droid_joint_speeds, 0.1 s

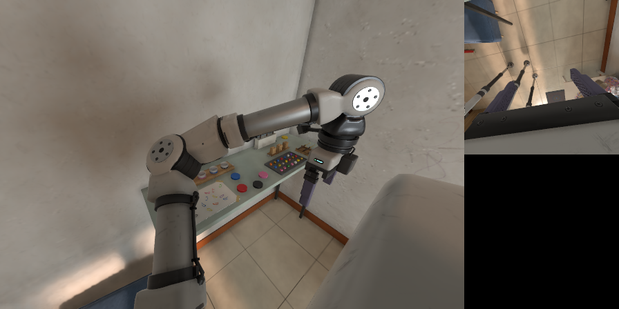R joints 19 113 63 103 60 109 48, 335 -406 278, 0 0 -100, 0 -100 0, 110. Torso joints 537. Base. Camera 241 -56 551, 67 -54 -51, -62 -78 0

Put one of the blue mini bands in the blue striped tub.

[-0.03, 0.00, -0.02, 0.02, -0.01, 0.00, 0.00, 0.00, 0.000, 0.061, -0.186, -0.01]
